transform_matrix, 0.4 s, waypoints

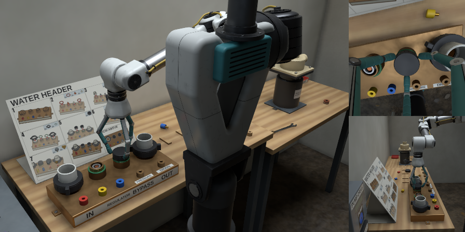R 457 -25 100, 0 0 -100, -65 -76 0, 58, tips 0 -35 199, 31 18 200, -30 18 199. Base. Camera -442 513 787, 67 -58 -47, -65 -76 1
matrix: 0.757 -0.653 0.001 0.457 -0.653 -0.757 -0.001 -0.025 0.002 0.000 -1.000 0.100; gripper: 0.058; thumb: 0.000 -0.035 0.199; index: 0.031 0.018 0.200; middle: -0.030 0.018 0.199
base: 0.000 0.000 0.000

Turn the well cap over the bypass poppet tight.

matrix: 0.445 -0.895 0.001 0.456 -0.895 -0.445 -0.004 -0.025 0.004 0.001 -1.000 0.100; gripper: 0.040; thumb: 0.000 -0.030 0.199; index: 0.025 0.014 0.199; middle: -0.025 0.014 0.199
